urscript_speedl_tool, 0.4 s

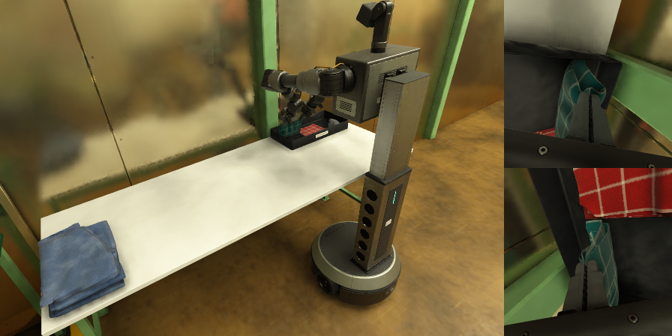R 279 827 1893, -41 82 40, 44 56 -70, 2. L 157 828 1817, -27 82 50, -44 -57 70, 2. Base. Camera 964, -4 54 84, 100 7 0

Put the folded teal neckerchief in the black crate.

speedl(in_tool([0.003, 0.108, 0.022, -0.20, 0.00, 0.02]), a=5) # right
rq_move(254) # right
speedl(in_tool([-0.001, -0.108, 0.019, 0.22, 0.00, 0.00]), a=5) # left
rq_move(254) # left
set_base([0.000, 0.000, 0.000])
